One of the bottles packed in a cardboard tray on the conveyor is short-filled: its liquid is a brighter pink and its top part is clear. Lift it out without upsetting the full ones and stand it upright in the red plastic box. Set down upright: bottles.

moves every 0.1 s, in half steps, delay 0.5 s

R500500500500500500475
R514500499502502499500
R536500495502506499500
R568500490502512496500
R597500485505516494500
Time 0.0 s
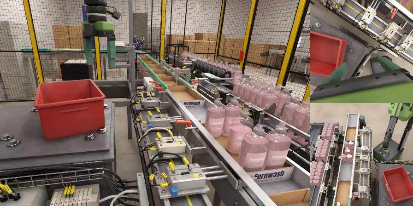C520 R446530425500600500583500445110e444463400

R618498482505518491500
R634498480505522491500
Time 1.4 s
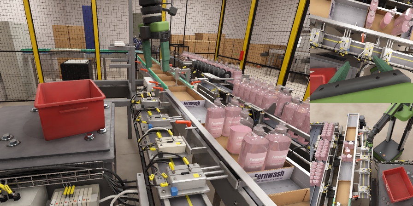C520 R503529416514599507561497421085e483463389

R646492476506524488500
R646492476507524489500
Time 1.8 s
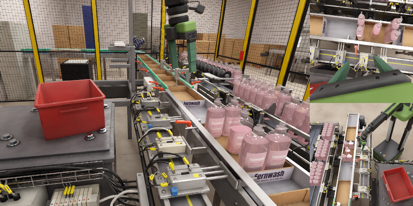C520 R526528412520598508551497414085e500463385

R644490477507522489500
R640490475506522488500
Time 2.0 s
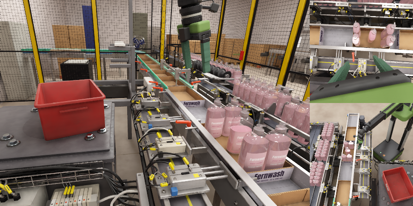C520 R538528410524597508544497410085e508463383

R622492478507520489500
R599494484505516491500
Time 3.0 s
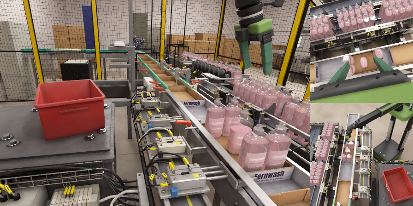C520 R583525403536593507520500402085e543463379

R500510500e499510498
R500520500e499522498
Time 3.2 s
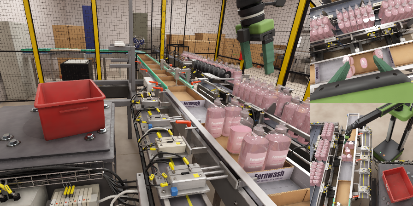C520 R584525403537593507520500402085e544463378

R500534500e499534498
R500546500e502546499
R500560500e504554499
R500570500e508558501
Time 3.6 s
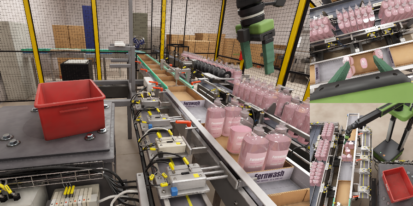C520 R584525403537593507520500402085e544463378

R500572500e507560499
R500572500e506560501
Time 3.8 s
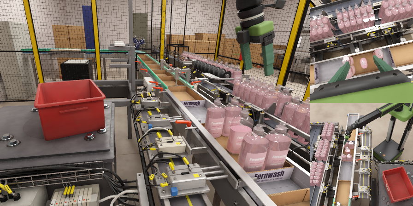C520 R584527403537593507520500402085e544464378

R500572500e503560500
R500570500e503560500
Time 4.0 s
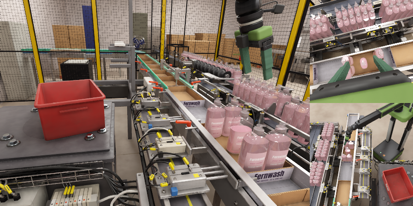C520 R584531403537593507520500402085e544467378

R500570500e502560499
R500570500e500560500
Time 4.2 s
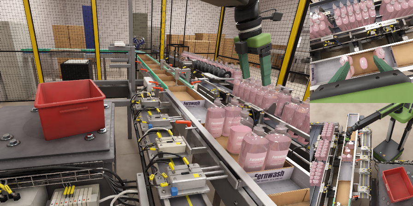C520 R584536403536593507520500402085e544472378

R500570500e500560500
R500572500e503560500
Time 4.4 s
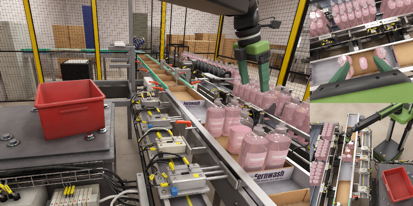C520 R584541403535593507520500402085e545477379

R498572501e503560500
R500570500e500560500
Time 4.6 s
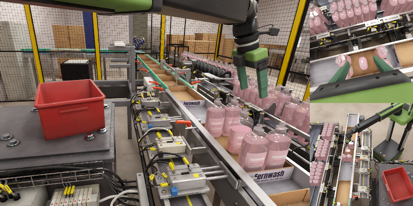C520 R584546402535593507520500402085e545482379

R500570500e502560499
R501572502e502560499
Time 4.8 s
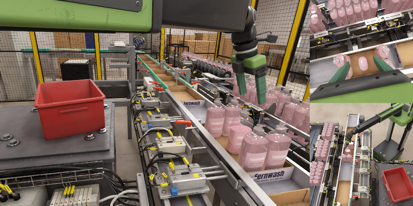C520 R584551402535593507520500402085e545487378

R501570502e502560499
R500572500e502560499
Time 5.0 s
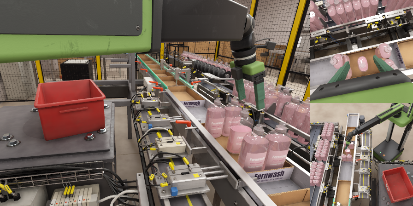C520 R584556402535593507520500402085e545492378

R500570500e499560498
R500570500e499560498
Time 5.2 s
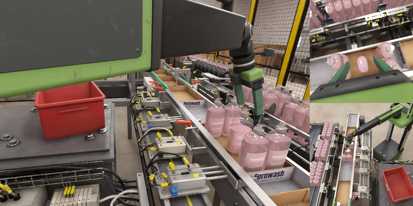C520 R584561402535593507520500402085e545497379

R500566500e496560498
R500558500e492560496
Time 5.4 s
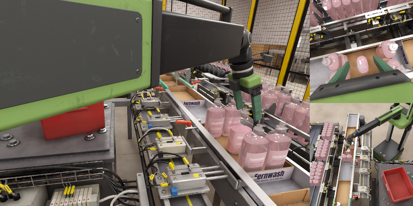C520 R584566403535593507520500402085e545502379

R500546500e492550496
R500530500e495532496
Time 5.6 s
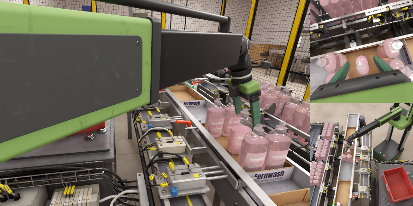C520 R584571403535593507520500402085e545507379

hold
hold
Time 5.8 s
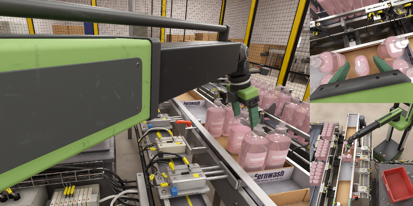C520 R584576403535593507520500402085e545512379

hold
hold
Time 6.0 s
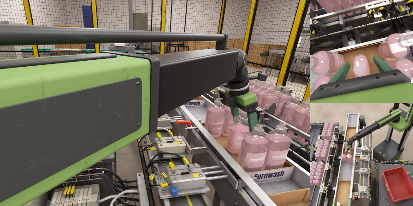C520 R584580403536593507520500402085e544517379

R500500500500500500494
hold
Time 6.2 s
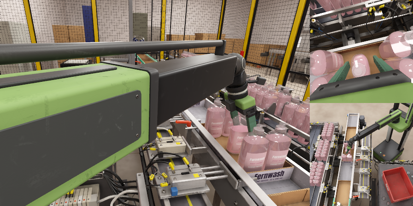C520 R584583403537593507520500402085e544520378

R500500500500500500494
hold
R500500500500500500494
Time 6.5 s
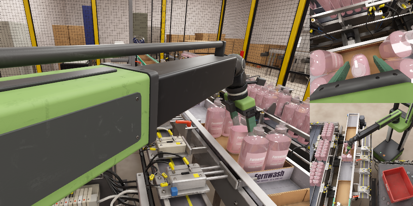C520 R584583403537593507520500402085e544521378

hold
R500500500500500500494
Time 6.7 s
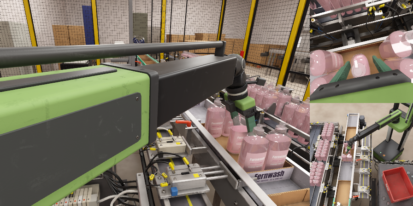C520 R584583403537593507520500402079e544521378

hold
R500500500500500500494
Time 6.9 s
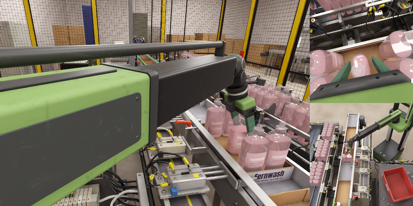C520 R584583403537593507520500402074e544521378

hold
R500500500500500500494
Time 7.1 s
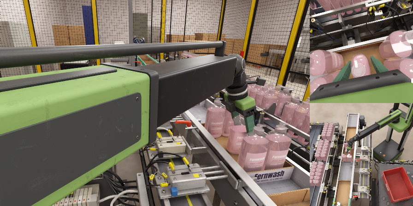C520 R584583403537593507520500402068e544521378

hold
R500500500500500500494
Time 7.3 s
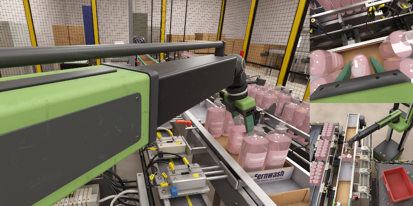C520 R584583403537593507520500402062e544521378

hold
hold
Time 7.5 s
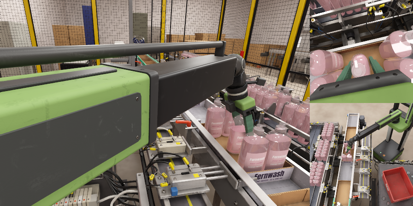C520 R584583403537593507520500402056e544521378

hold
R500500500500500500494
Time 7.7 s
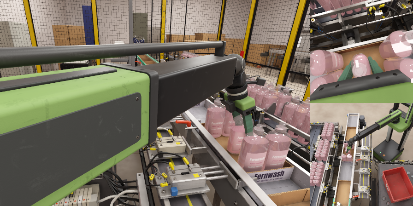C520 R584583403537593507520500402050e544521378

hold
hold
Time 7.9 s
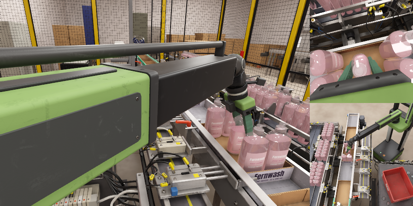C520 R584583403537593507520500402048e544521378

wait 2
R500492500e499492498
R500480500e499480498
R500466500e499466498
R499450498e496454498
R499436498e492446496
R498424501e486440495
R498422501e489440496
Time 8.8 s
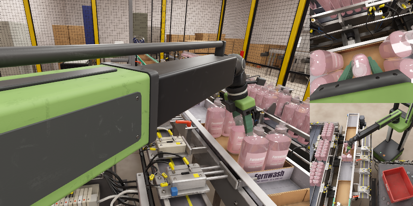C520 R584583403537593507520500402048e544521378

R500426500e493440498
R500426500e498440497
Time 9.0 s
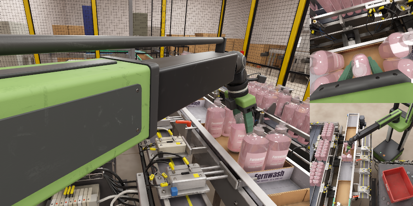C520 R584580403537593507520500402048e544519378

R500428500e498440497
R499428498e498440497
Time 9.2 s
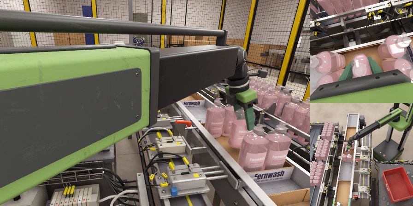C520 R584575403537592507520500402048e543514378

R499426498e498440497
R499428498e498440497
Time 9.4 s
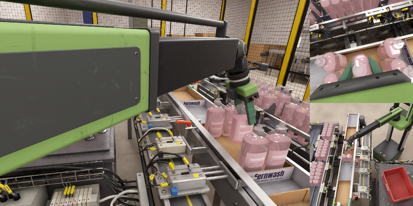C520 R584570403539592507520500402048e543509378

R500426500e498440497
R500426500e499440498
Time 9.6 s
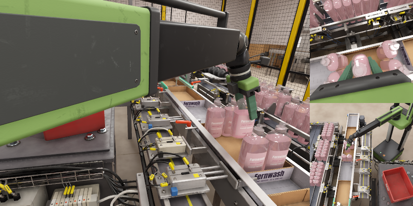C520 R584565403539592507520500402048e542504378

R500428500e499440498
R500428500e499440498
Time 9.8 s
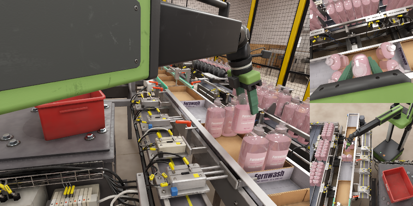C520 R584560403539592507520500402048e542499378

R499428498e499440498
R499430498e500440497
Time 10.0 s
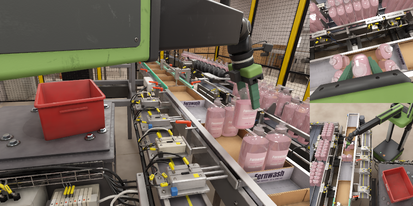C520 R584555403539592507520500402048e542494378

R499436498e504440499
R500448500e508446501
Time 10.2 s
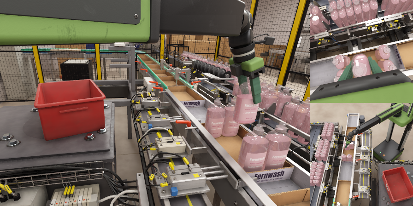C520 R584550403539592508520500402048e542489378

R500462500e508462501
R500480500e504482499
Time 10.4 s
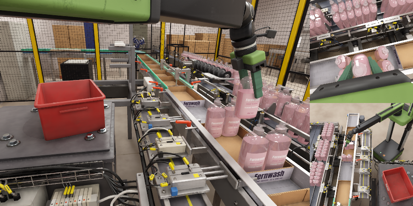C520 R584545403539592507520500402048e542484378

Re502494499
hold
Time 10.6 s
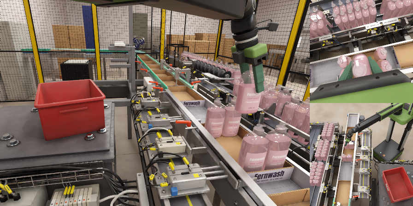C520 R584540403538592507520500402048e542479378

hold
R476500508500496500500
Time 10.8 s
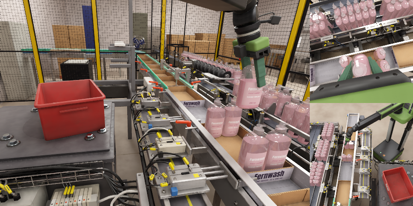C520 R584536403537593507520500402048e543475378

R452500517500492500500
R419498530500486500500
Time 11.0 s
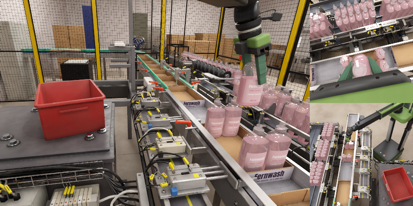C520 R584534403537593507520500402048e544472378

R393498538500482500500
R373500545500478500500
R364500550500476500500
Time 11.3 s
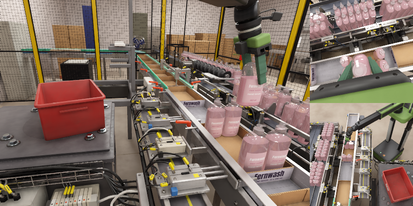C520 R584534403537593507520500402048e544472378

R358500552501476502500
R356500553501474502500
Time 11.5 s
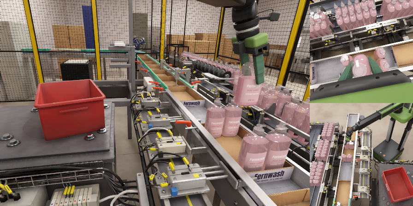C520 R581534404537593508521500402048e541472379

R355500552500474500500
R355500552500474500500
